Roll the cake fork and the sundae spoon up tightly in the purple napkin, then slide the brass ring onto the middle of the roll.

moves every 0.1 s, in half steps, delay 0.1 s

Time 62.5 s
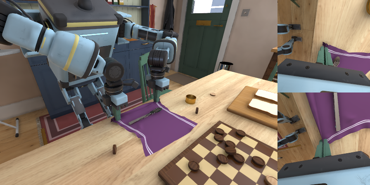C528 R473595367500600500559500419002e413500342 L518594403501600500559499419002e545532475

R467500545e499482504 L468500543
R470498539 L472500540
R475498534 L475500534
R483500523 L483500525
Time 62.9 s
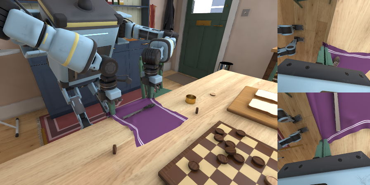C528 R466595376500600500559500419002e412497343 L512594412501600500559499419002e547532480

R489502514 L489500516
R495500507
hold
hold
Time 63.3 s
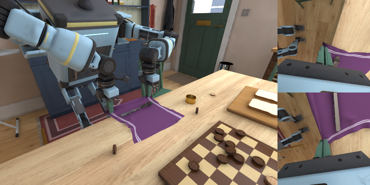C528 R465595377500600500559500419002e412497343 L511594413500600500559500419002e547533481

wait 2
R498500502 L497500504
R497500506 L495500505
R494500509 L494498509
R492496509502500502500 L494496509502500502500
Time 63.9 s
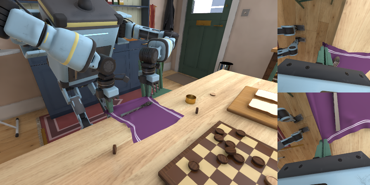C528 R465595378500600500559500419002e412497343 L510594414501600500559500419002e548533481

R498486500510500510500 L503488496513500508500
R509478485523500519500 L514480480524500515500
R519478473530500522500 L522478468529500520500
R522484468532500522500 L525482466530500522500
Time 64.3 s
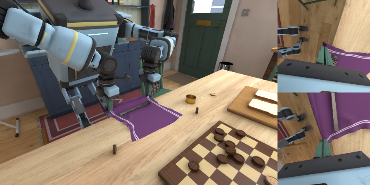C528 R466591377491599511558515420002e411500341 L512591412493599511558513420002e546531475

R525490466534500525500 L527486464532500522500
R527496466534498525500 L527492464532500522500
R525506466530498522500 L525504466530500522500
R522514468527500519500 L522512468527498519500e449502423
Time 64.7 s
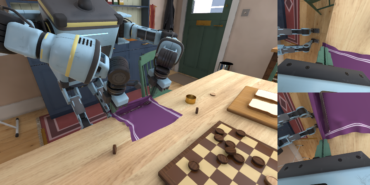C528 R471589370474590535553544428002e417511342 L517588405476591534553542426002e538532460

R519518475521500516500 L519518473523498517500e447498427
R514520482517500515500 L519518477520500512500e440504430
R508520487514500513500 L515520485516500511500
R505516493511500508500 L508516491511500506500
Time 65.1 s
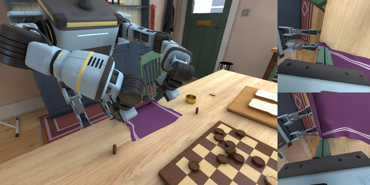C528 R474593365464579549547561436002e425521347 L521592399465580549547560435002e525533445

R503510496506500503500 L504510499507500503500
R500504500 L502504500
hold
hold
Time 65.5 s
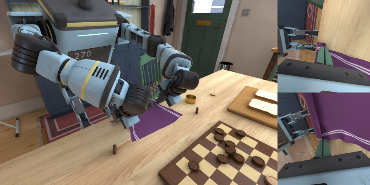C528 R475595364462577552545564438002e426523348 L522594399463577552545564438002e521534442

hold
hold
R500500500500500500512 L500500500500500500512
hold
hold
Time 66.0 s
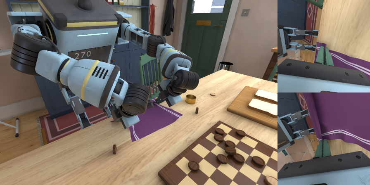C528 R475594364462577552546564438014e426523348 L521594399463577552545564438014e521534442

hold
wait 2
R500502498 L502498498
R503498494 L503494496
R508492489 L506488491
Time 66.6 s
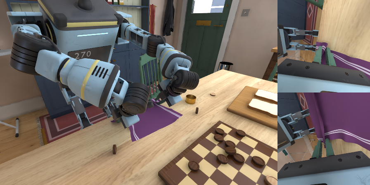C528 R475594364462577552545564438014e426523348 L522593398463577552545564438014e521534442

R513484486 L509484485
R513478484500500500515 L512480482500500500515
R515482483493500495500 L516480479493500495500e485470485
R520488481484500489500 L517486477482500486500e537458517
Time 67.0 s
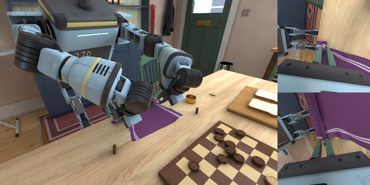C528 R478590360463578550546562437029e428521349 L524589394464578551546562437029e515531436

R522492482479500484500 L518494479479500484500e552460536
R524492482477500481515 L517494477477500483515
R528492473470500478500 L522492468470500478500
R542486461457502470513e485440493 L531486455456500472513
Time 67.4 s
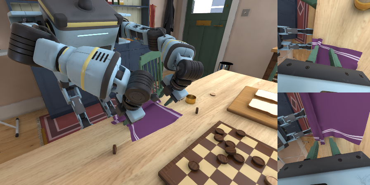C528 R482589357472588538552547429044e426514347 L528588390473588539552547429044e525523443

R548484460454502465500 L536484450453500469500
R545484464457500468504 L533484453455500469504
R534488470468500476500 L523488464466500475500
R524490480479500484500 L515490474478500486500
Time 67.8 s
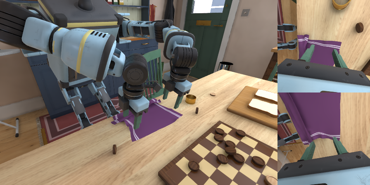C528 R492586349494600508559510420060e423503347 L534585380495600508558509419060e534515452

R512496490487500492500 L508496487489500494500
R505498497 L505498495494500497500
R500500500
hold
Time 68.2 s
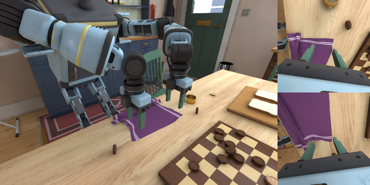C528 R494585347500600500559500419060e423502347 L536584378500600500559500419060e535514453

hold
hold
R500510500 L500510500
R498524500502500500500 L500524498502500500500
R498546500 L501546496504500501500
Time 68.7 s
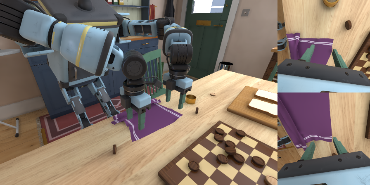C528 R494587347500600500559501419060e423503347 L536586378500600500559500419060e534515453

R498560500504500503500 L501558496
R500550500 L502550498
R500530500 L502530500500500502500
R500514500 L500516500
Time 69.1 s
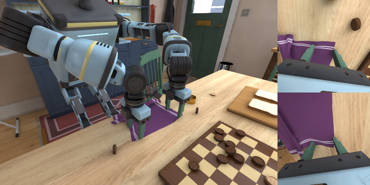C528 R494597346498600502559502419060e425510347 L537596377499600502559502419060e533521450

R500510502 L498510500
hold
R498510502
hold
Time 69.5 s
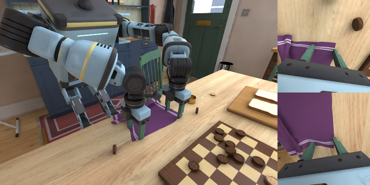C528 R494597346499600501559501419060e425510347 L536596377499600501559501419060e532522450

hold
R498508502
R498504502502500500496 L500504500502500500496
R497504504 L500504502
R497504504502500502496 L497504504502502500496
R495504505 L497504507502502500496
